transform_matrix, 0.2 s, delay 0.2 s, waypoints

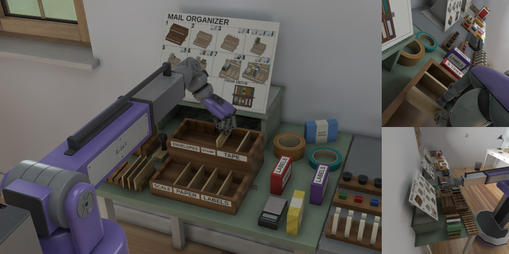R 725 -113 931, 1 3 -100, -1 -100 -3, 2, tips 15 39 122, 24 56 121, 6 56 123, -8 29 66, -17 31 58. Base. Camera -531 -626 1822, 75 38 -54, 41 -91 -7
matrix: 1.000 -0.007 0.006 0.725 -0.007 -1.000 0.028 -0.113 0.006 -0.028 -1.000 0.931; gripper: 0.002; thumb: 0.015 0.039 0.122; index: 0.024 0.056 0.121; middle: 0.006 0.056 0.123; ring: -0.008 0.029 0.066; little: -0.017 0.031 0.058
base: 0.000 0.000 0.000

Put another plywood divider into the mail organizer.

matrix: 1.000 -0.006 0.005 0.726 -0.006 -1.000 0.030 -0.112 0.005 -0.030 -1.000 0.905; gripper: 0.000; thumb: 0.016 0.047 0.119; index: 0.023 0.052 0.121; middle: 0.006 0.051 0.121; ring: -0.008 0.028 0.065; little: -0.016 0.031 0.059
base: 0.001 0.000 -0.001
